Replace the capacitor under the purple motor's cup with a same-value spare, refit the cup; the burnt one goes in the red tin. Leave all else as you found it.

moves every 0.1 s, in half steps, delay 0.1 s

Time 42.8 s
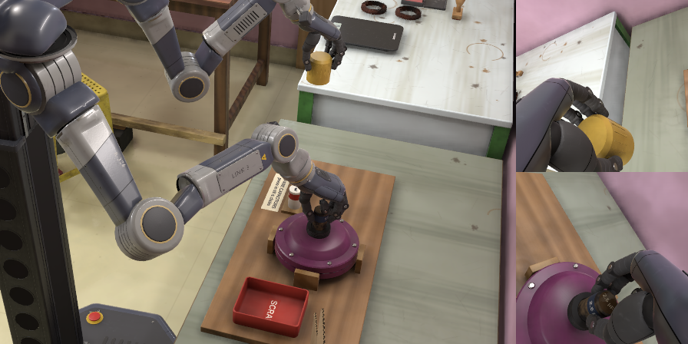C537 R542745543500600499596500527021t515530624i524566625m505566625r490540562l479539556e464700476 L546716646500600500404500471049t515486624i521424625m504419625r487424621l473425609e466719629

R482456478494504497500i497481493r500500497l501501498
R470464459487510496500r500500497l500500498
R458482437479512497500t504535484i498481493l500500498e478498471
R450500421473514497500t503534485m501482493r500501497l500500498e466502466
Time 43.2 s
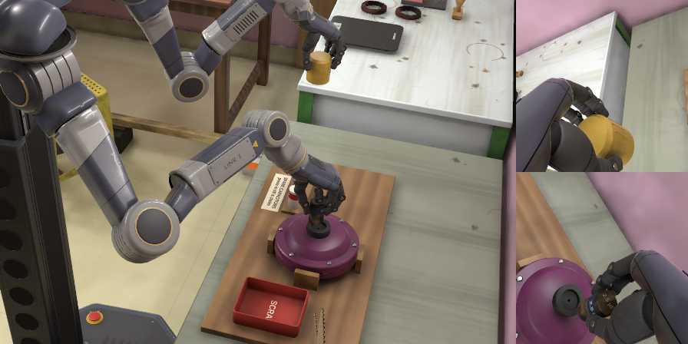C537 R537737536502600493598499522021t515530624i524566625m505566625r490540559l479540554e463700474 L546716646500600500404500471049t515486624i521424625m504419625r487424621l473425609e466719629

R447508416472516496500e459508468
R446508417472518496500t503532486i497483494m501483493l500501499e459508471
R446508417472518498500t503531487m499484493r499501499l500501499e459504473
R447512419470516500500t503530488i497484495m499484493e461502475
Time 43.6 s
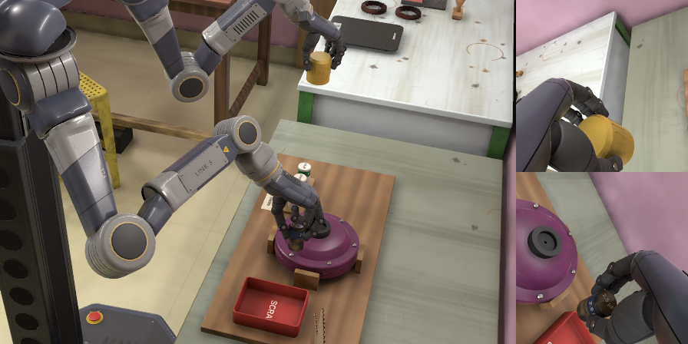C537 R525739515503595469600499508021t515530624i524566625m507566625r490541557l479541552e451701465 L546716646500600500404500471049t515486624i521424625m504419625r487424621l473425609e466718629

R452522426470516500500t503529488r499501499l500501499e468502482
R459532435470516500500i498484495r500502499e477504490
R471544454472516501500m500485494e493508505
R481554474475514501500t502528489e506512517 Lt500487499i500503500
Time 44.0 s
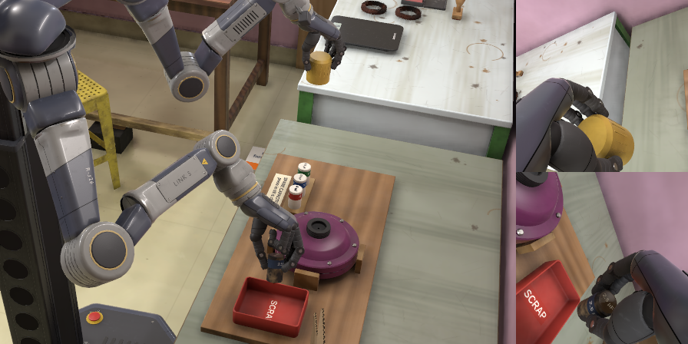C537 R517744501499588452600499498021t515530624i524566625m506566625r490542556l478542551e446702462 L546716646500600500404500471049t515486624i521424625m504419625r487424621l473425609e466719629

R491548489482510502500
R497534497487506502500
R497516500
hold
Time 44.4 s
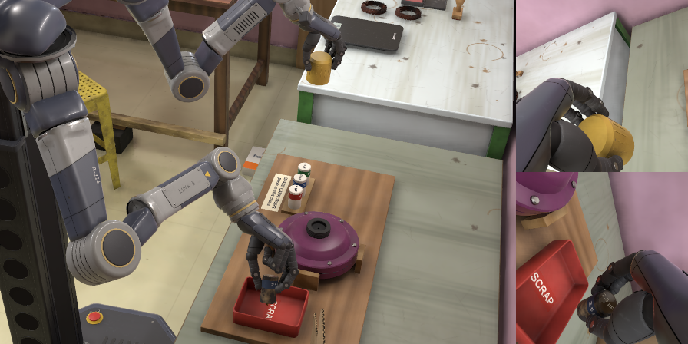C537 R515753499495581441600500491021t515530624i524566625m506566625r490543556l478542551e447704465 L546716646500600500404500471049t515486624i522424625m504419625r487424621l473425609e466719629

hold
Lt499489499i499503500
R500502500
R500518500 Lm500505499
R500536503
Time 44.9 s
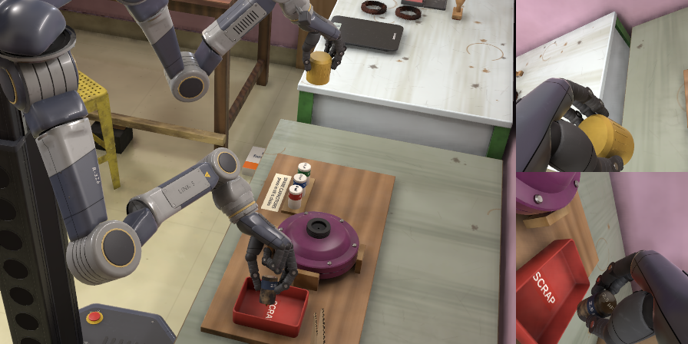C537 R515753499495581441600500491021t515530624i524566625m506566625r490543556l478542551e448705466 L546716646500600500404500471050t515486624i521424625m504419625r487424621l473425609e466719629

R500546503
R500546503
R500536503 Lt499489499
R499522501
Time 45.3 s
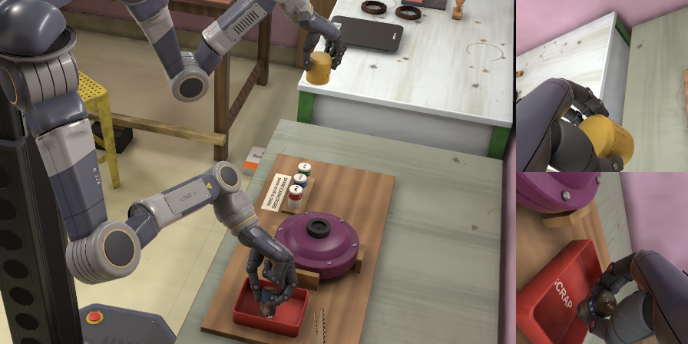C537 R516763499495581441600500491021t515530624i524566625m506566625r490543556l478542551e447707469 L546716646500600500404500471050t515486624i521424626m504419625r487424621l473425609e466719629

R499510501
hold
hold
hold
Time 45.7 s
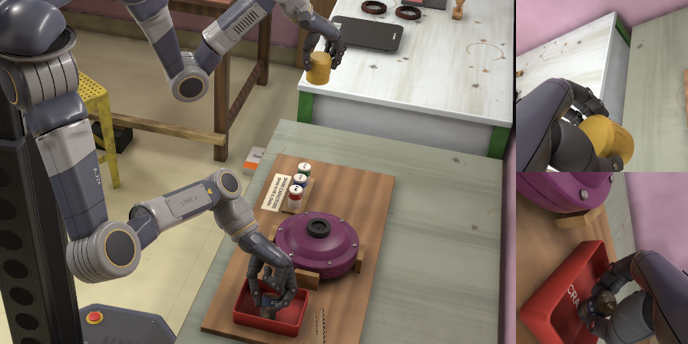C537 R516766500495581441600500491021t515529624i524566625m506566625r490543556l478542551e447708469 L546716646500600500404500471050t515486625i521424626m504419625r487424621l473425609e466719629

hold
Rt502522493i498489497m499489496
Rt501507498i499496499m500496499
Rt500499500i500501500m500501500
R499498499500498500500t500498500i500502500m501502500
Rt500498500i500503500m500504500
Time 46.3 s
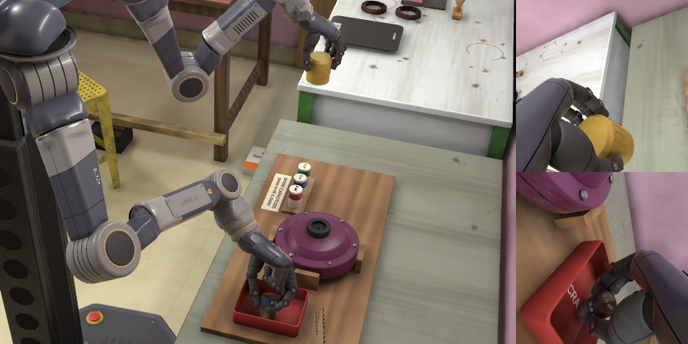C537 R516765500495581441600500491024t515528624i524566625m506566625r490543556l478542551e446708469 L546716646500600500404500471050t515486625i521424626m504419625r487424621l473425609e466719629

R499496499t500497500i500504500m500504500
R499478499503500500500t500487500i500512500m500512500r500498504l500499504e502490489
R499456499507500498500t500486500i500512500m500512500r500499503l500499503e501486482
R497430500511500500500r500498507l501498506e498484479
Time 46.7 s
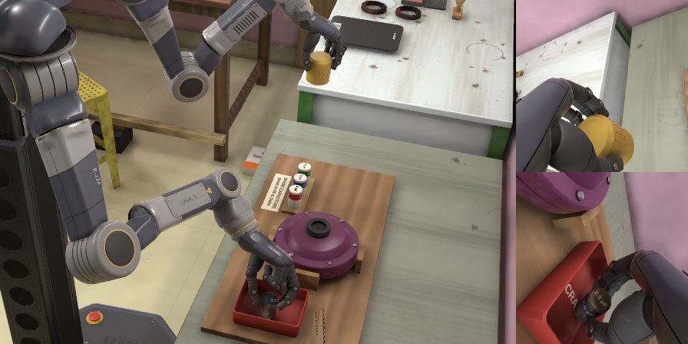C537 R516762499495582443600500492040t515520624i524575626m506575626r490542558l478541553e446706467 L546716646500600500404500471050t515486625i521424626m504419625r487424621l473425609e466719629

R499410507514502499500r500500504l500499503e501486482
R504414531518498498500r500500504l500500503e517488496
R508430559520496499500r500500502l500500502
R515458581518494501500r500500502
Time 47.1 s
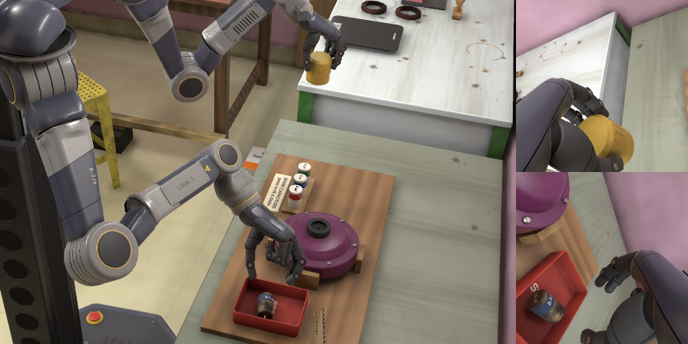C537 R517747503497587451600500492054t515512624i524581625m506582626r490541563l478540557e447704465 L546716646500600500404500471050t515486625i521424626m504419625r487424621l473425609e466719629

R517486594517490499500
R517498600515490498500r500500502l501500501e544504546
R517500600515490498500r500499501e547498549
R517500597517490499500r500499501e543498551
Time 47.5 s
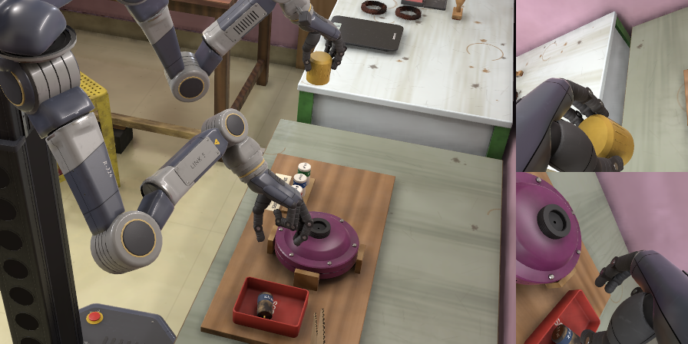C537 R521742523499593463600500499055t515512624i524581625m506582626r490541565l478539558e457705474 L546716646500600500404500471050t515486625i521424626m504419625r487424621l473425609e466719629

R517500597517490499500e539496552
R517500597516490501500e538494554
R517500597516490501500e536492552
R517500597517490499500e533490552
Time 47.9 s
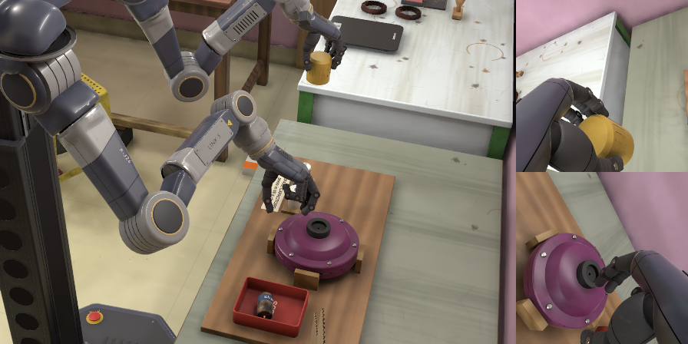C537 R525742546501597474600501506055t515512624i524581625m506582626r490540566l479540559e466704486 L546716646500600500404500471050t515486625i521424626m504419625r487424621l473425609e466719629

R517500597517490499500e532486554
R517500597517490502500
R517500597517490502500
R517500597516490501500
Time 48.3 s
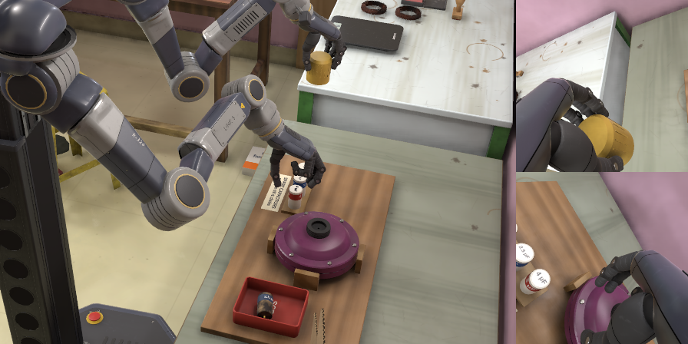C537 R530743571501599488599501515055t515512624i524581625m506582626r490540566l479540559e475700502 L546716646500600500404500471050t515486625i521424626m504419625r487424621l473425609e466719629

R518504593516490501500e521480557
R515522579516492501500e513486548
R511538556511494500500 Lt498489498r501503500
R505540529506496500500
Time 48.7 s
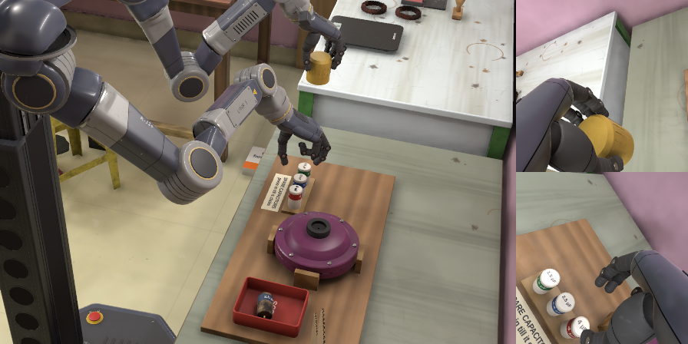C537 R533745589500600497598501521055t515512624i524581625m506582626r490540566l479540559e478697511 L546716646500600500404500471050t515486625i521424626m504419625r487424621l473425609e466719629

R502532507
R497516497
hold
R498500496
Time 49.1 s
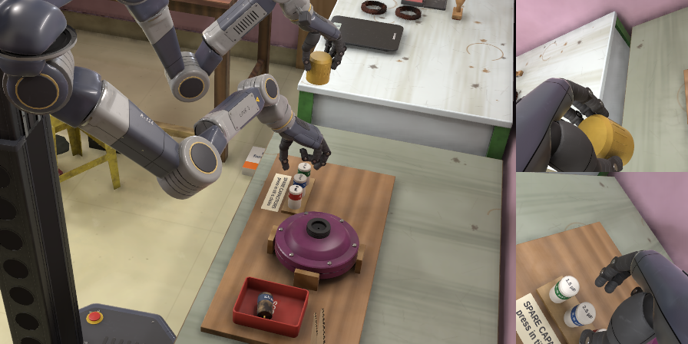C537 R534752593500600499597501522055t515512624i524581625m506582626r490540566l479540559e477698515 L546716646500600500404500471050t514486624i521424626m504419625r487424622l473425609e466719629

hold
R499502499t500504500i500496500m500496500
R498514496t501510500i499495500m500495499
R497532494t500503500i500497500m500497500
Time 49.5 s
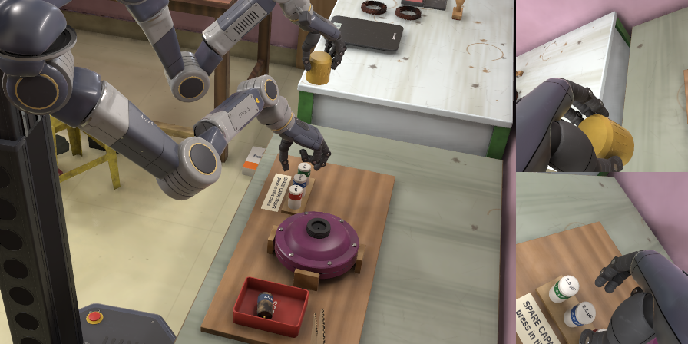C537 R534752593500600500597500522054t515512624i524580625m506581626r490540566l479540559e477698515 L546716646500600500404500471050t514486624i521424626m504419625r487424622l473425609e466719629

R498544496t501511499i499494500m500494499r500500499
R498548496t500498500i500501500m500499500r500500501
R497540497i500501500
R497526500r500500501
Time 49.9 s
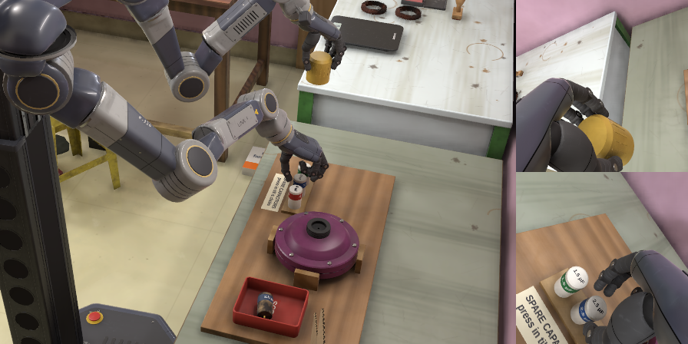C537 R534763592500600499597501522040t516520624i523575625m506575625r490540566l479540559e474701516 L546716646500600500404500471050t514486624i521424626m504419625r487424622l473425609e466719629

R499512499501500499500m500501500
hold
hold
Lt500489499r501504499
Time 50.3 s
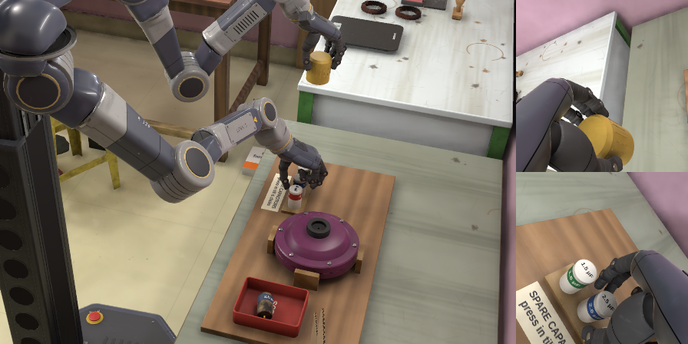C537 R534765593500600500597500522046t515516624i523577625m506577625r490540566l479540559e473702516 L546716646500600500404500471050t514486624i521424626m504419625r487424622l473425609e466719629

Rt500504500i500496500m500496500
Rt500512500i500488500m500489500
R499498499500498500500t500512500i500488500m500489500
Rt500511500i500489500m500489500
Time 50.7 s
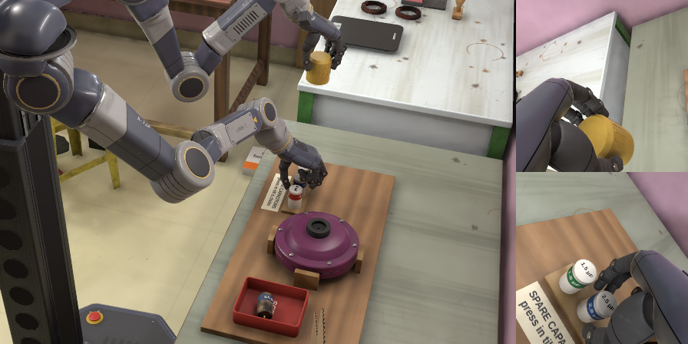C537 R534765593500600500597500522038t515520624i524573626m506573625r490540566l479540559e473702516 L546716646500600500404500471050t515487624i521424626m504420625r487424621l473425609e466719629

R499498499500498500500t500503500m500495500
Rt500506498i500496499m500498499r500500499
R497498497t502522493i498490497m499492496r500500497l500500498
R497490497t504535485i497484494m499485493
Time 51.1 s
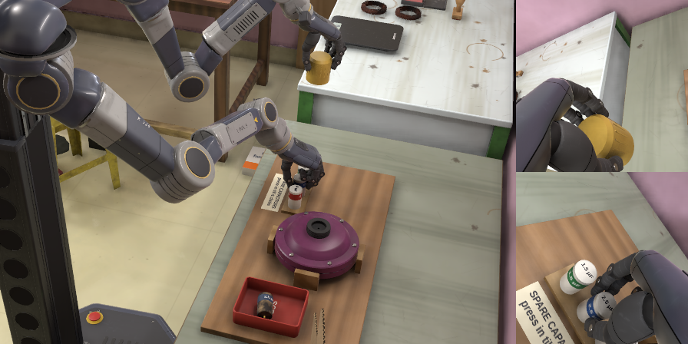C537 R534765593500600500597500524024t515526624i524565626m506566625r490540566l479540559e474702516 L546716646500600500404500471050t515487624i521424626m504420625r487424621l473425609e466719629

R497480497500502500500t504537484i497482493m499483492r500500497l500500497
R499468499t504538483i497479492m500481492r500500497
R499456499t504537483m500481491r500500497l501501498e514486494
R497432500t504536484r500500497l501501498e518480489
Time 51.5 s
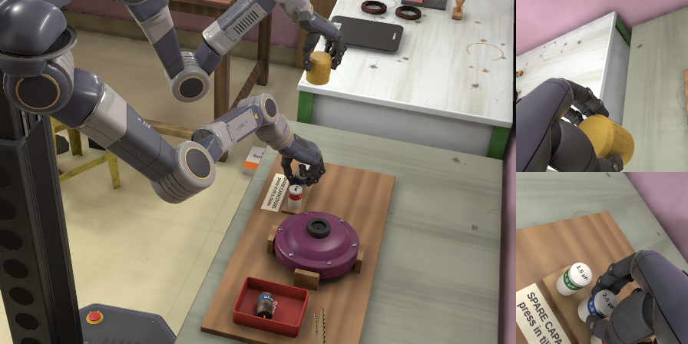C537 R534761592500600500597500523021t516529624i523565626m506565625r490540563l479540556e474701515 L546716646500600500404500471050t515487624i521424626m504420625r487424621l473425609e466719629

R498414493t503534485i498480493m499482492r500500497l501501498e518478487
R502416472t503533486i498481493m499483493l500500498e513484471
R505430445t503531488i498482494m499484494r500501497l500500498e508492453
R509458419t503530488i498483494m499485494l500500498e494504435
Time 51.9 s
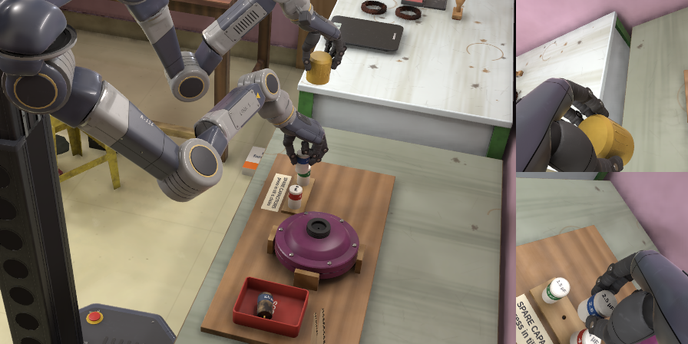C537 R535743589500600500597500523021t516529624i524565626m507565625r490540559l479541553e478697508 L546716646500600500404500471050t515487624i521424626m504420625r487424621l473425609e466719629

R513480403500498500500t502528489i498484494m499486494e481512426
R513490398t502527490i498485495r499501499l500501499e474514425
R510492398500498500500t502526490m499487494r499501499e470512429
R511492399500498500500t502526491l500501499e467508432
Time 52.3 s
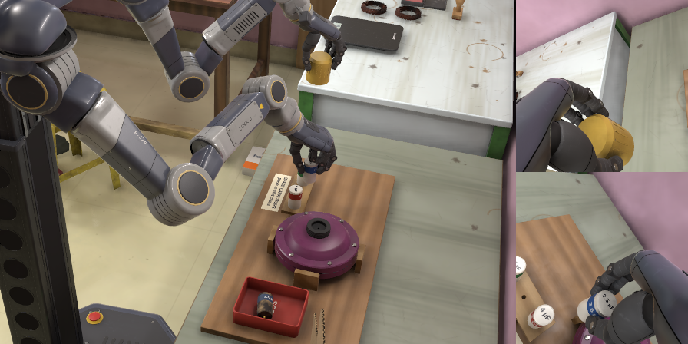C537 R538739570500600500597500524021t515528624i524564625m506565625r490541557l479541552e474700495 L546716646500600500404500471050t515487624i521424626m504420625r487424621l473425609e466719629

R513494400i497486496r500501499
R512500408499498501500m500487495
R508510423
R504520452500498500500
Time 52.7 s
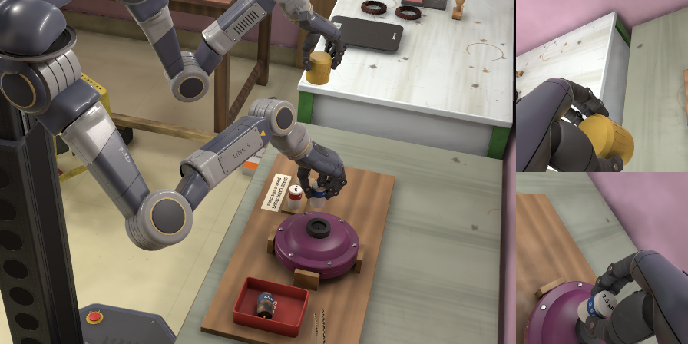C537 R541738547500600500597500525022t515528624i523565626m506565625r490542556l478542551e464702480 L546716646500600500404500471050t515487624i521424626m504420625r487424621l473425609e466719629

R501524482
R498516496
hold
hold
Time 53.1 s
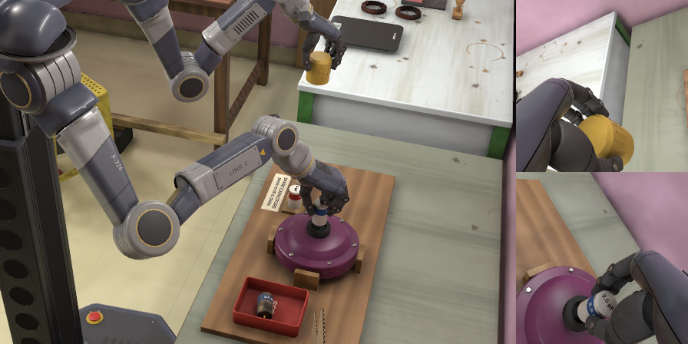C537 R542743543500600500596500526022t515528624i523565626m506565625r490542556l478542551e462704479 L546716646500600500404500471050t515487624i521424626m504420625r487424621l473425609e466719629

R497498500t502525491m500488495r500501500
hold
hold
R499502501
R499506501
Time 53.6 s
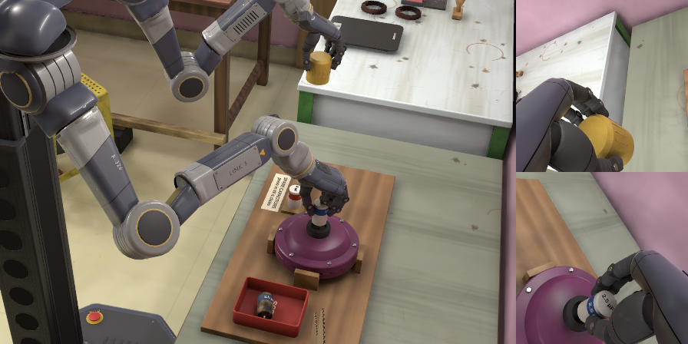C537 R542743543500600500597500526022t515528624i523565626m507565625r490543556l478542551e462704479 L546716646500600500404500471050t515487624i521424626m504420625r487424621l473425609e466719629

R497510500
R497512500
R497512500
R497510500
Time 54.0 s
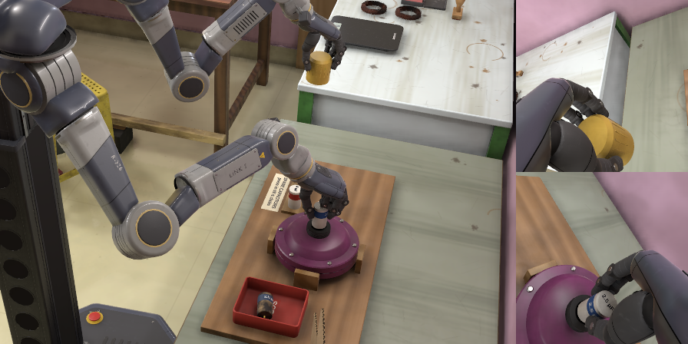C537 R542745543500600500597500526022t515528624i523565626m507565625r490543556l478542551e462704480 L546716646500600500404500471050t515487624i521424626m504420625r487424621l473425609e466719629

R497512500e501498499
R497516497
R497518497
R497520497
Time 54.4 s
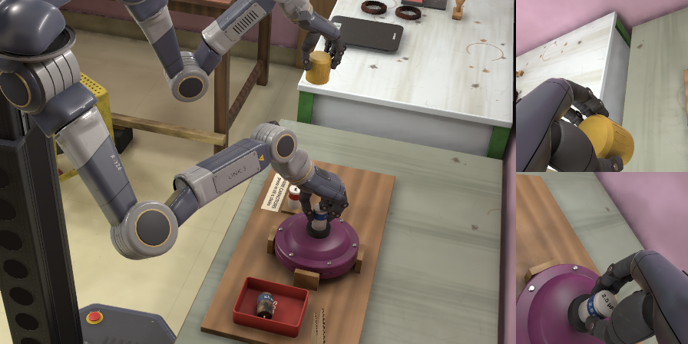C537 R542747543501600500597499526022t515528624i523564626m507565625r490543556l478542551e462704480 L545716646500600500404500471050t515487624i521424626m504420625r487424621l473425609e466719629

R497520497t502527491i498486495m499488495
R497516497t502528490i498485495
R497506500
R497498500t503530489i498485495m499487495
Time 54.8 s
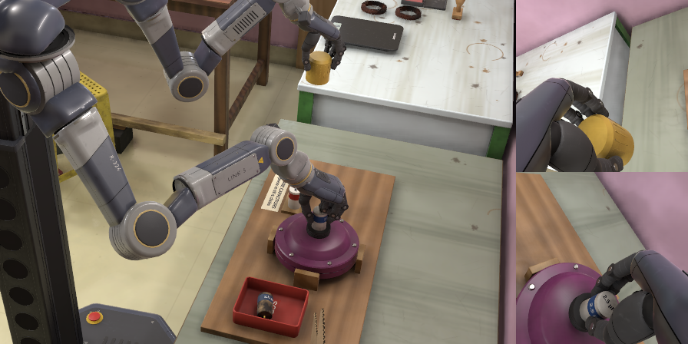C537 R542748543501600500597499526022t515528624i523564625m506564624r490543556l478542551e461705480 L545716646500600500404500471050t515487624i521424626m504420625r487424621l473425609e466719629

R497496500t503531488
R497496500
Rt503530489
hold
Rt503528490
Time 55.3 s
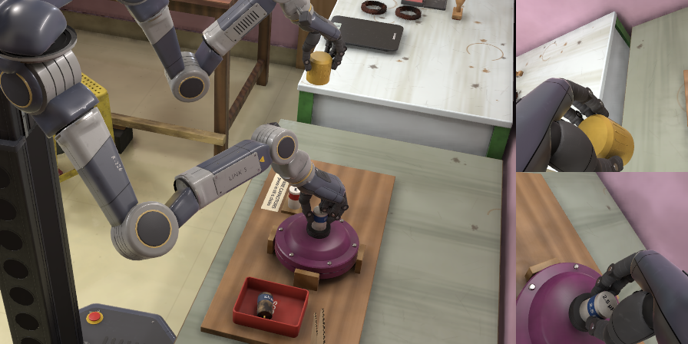C537 R542747543500600500597500526022t515528624i523564626m505565625r490543556l478542551e461705480 L546716646500600500404500471050t515487624i521424626m504420625r487424621l473425609e466719629

hold
Rt502521493i499489496m500491496
Rt501507498i500496499m500497499
Rt500499500i500501500m500501500 L497498494
R497498500500498500500t500498500i499502500m500502500 L498500479500496500500
R497496500t500497500i499503500m500503500 L497500456500492500500
R497478497t500497500i500504500m500504500 L496500428500490500500
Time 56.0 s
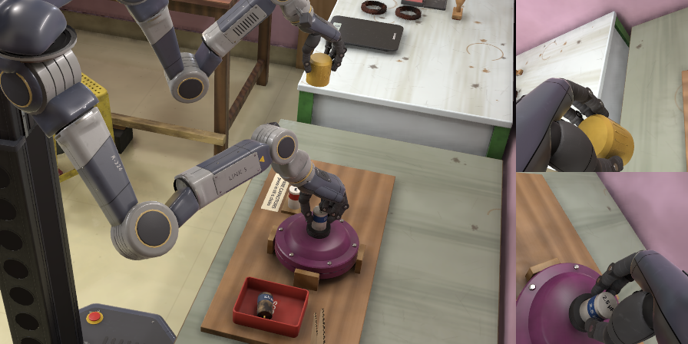C537 R542747543500600500596500527026t515525624i523566626m505567625r490543556l478542551e461705480 L546717643500600500405500469050t515487624i521424626m504420625r487424621l473425609e466719628

R497456497t500489500i500512500m500512500r500498503l500498504 L497500405500486500500
R493430490500504500500t500485500i500517500m501516500r500499503l500499503 L497502394500484500500
R482414481500508500500r500498507l501498506e515476481 L497502394500484500500
R461430459500514500500r500500504e490490469 L497504394500484500500
